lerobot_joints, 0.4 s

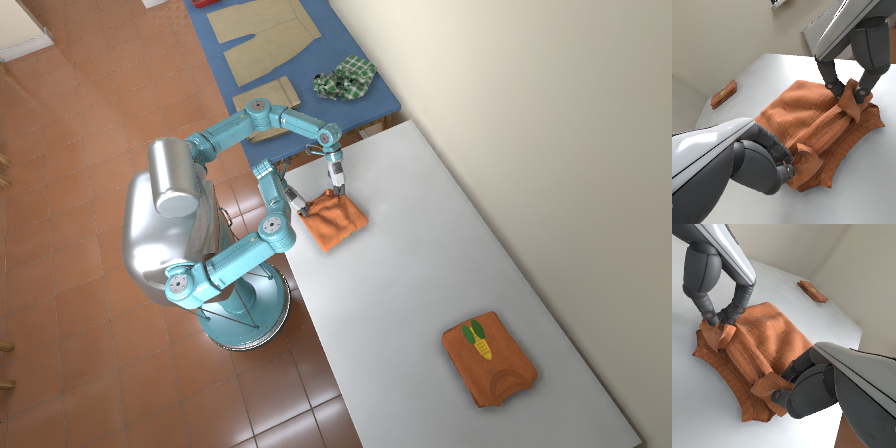R joints 108 -17 -100 86 -103 109 -20, 444 87 836, 6 10 -99, 54 -84 -5, 0, tips 17 43 122, 21 57 126, 6 55 125. L joints 97 36 -85 76 111 -67 -42, 583 141 836, -11 3 -99, -20 98 6, 0, tips 16 -46 121, 22 -57 126, 5 -54 124. Torso joints 178. Base. Camera 601 -687 2118, -3 47 -88, 98 -17 -12
{"right_j1.pos": 107.9, "right_j2.pos": -16.7, "right_j3.pos": -100.4, "right_j4.pos": 85.7, "right_j5.pos": -103.2, "right_j6.pos": 109.1, "right_j7.pos": -20.4, "right_grip.pos": 0, "right_thumb_x.pos": 16.5, "right_thumb_y.pos": 43.2, "right_thumb_z.pos": 122.2, "right_index_x.pos": 21.4, "right_index_y.pos": 57.0, "right_index_z.pos": 126.1, "right_middle_x.pos": 5.9, "right_middle_y.pos": 55.0, "right_middle_z.pos": 124.8, "left_j1.pos": 97.0, "left_j2.pos": 36.3, "left_j3.pos": -85.1, "left_j4.pos": 76.4, "left_j5.pos": 110.7, "left_j6.pos": -66.7, "left_j7.pos": -42.5, "left_grip.pos": 0, "left_thumb_x.pos": 15.7, "left_thumb_y.pos": -45.7, "left_thumb_z.pos": 120.9, "left_index_x.pos": 22.1, "left_index_y.pos": -57.2, "left_index_z.pos": 125.6, "left_middle_x.pos": 5.0, "left_middle_y.pos": -54.3, "left_middle_z.pos": 123.5, "t1.pos": 177.6, "forward.pos": 0.0, "left.pos": 0.0, "turn_left.pos": 0.0}

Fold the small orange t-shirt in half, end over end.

{"right_j1.pos": 107.4, "right_j2.pos": -16.5, "right_j3.pos": -100.3, "right_j4.pos": 85.6, "right_j5.pos": -103.4, "right_j6.pos": 108.2, "right_j7.pos": -20.4, "right_grip.pos": 0, "right_thumb_x.pos": 19.5, "right_thumb_y.pos": 70.2, "right_thumb_z.pos": 108.2, "right_index_x.pos": 19.4, "right_index_y.pos": 31.9, "right_index_z.pos": 114.1, "right_middle_x.pos": 4.9, "right_middle_y.pos": 44.0, "right_middle_z.pos": 119.8, "left_j1.pos": 97.0, "left_j2.pos": 36.3, "left_j3.pos": -85.3, "left_j4.pos": 76.3, "left_j5.pos": 110.5, "left_j6.pos": -67.3, "left_j7.pos": -42.9, "left_grip.pos": 0, "left_thumb_x.pos": 19.7, "left_thumb_y.pos": -68.7, "left_thumb_z.pos": 108.9, "left_index_x.pos": 19.1, "left_index_y.pos": -33.2, "left_index_z.pos": 114.6, "left_middle_x.pos": 5.2, "left_middle_y.pos": -45.4, "left_middle_z.pos": 119.2, "t1.pos": 177.6, "forward.pos": 0.1, "left.pos": -0.2, "turn_left.pos": 0.0}
